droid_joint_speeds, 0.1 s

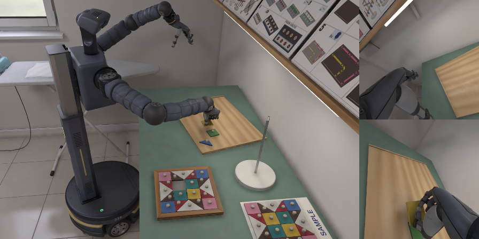R joints 94 80 -106 95 110 -42 -32, 528 -410 872, 4 2 -100, 80 59 5, 3, tips 18 34 106, 18 58 108, 7 45 63, -10 41 57, -22 41 51. L joints 118 -1 -75 68 76 -101 67, 538 -91 1218, 0 0 -100, -100 0 0, 96, tips 15 12 123, 21 -106 124, 4 -106 125, -13 -107 122, -28 -104 102. Torso joints 624. Base. Camera -251 -1422 1740, 42 72 -56, 87 -49 2

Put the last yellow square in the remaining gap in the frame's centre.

[-0.08, 0.62, 0.10, 0.17, 0.26, -0.16, -0.47, 1.00, 0.000, 0.000, 0.000, 0.000, 0.000, 0.000, 0.000, 0.000, 0.000, 0.000, 0.000, 0.000, 0.000, 0.000, 0.000, 0.00, 0.00, 0.00, 0.00, 0.00, 0.00, 0.00, 0.00, 0.000, 0.000, 0.000, 0.000, 0.000, 0.000, 0.000, 0.000, 0.000, 0.000, 0.000, 0.000, 0.000, 0.000, 0.000, 0.000, 0.000, 0.000, 0.00]
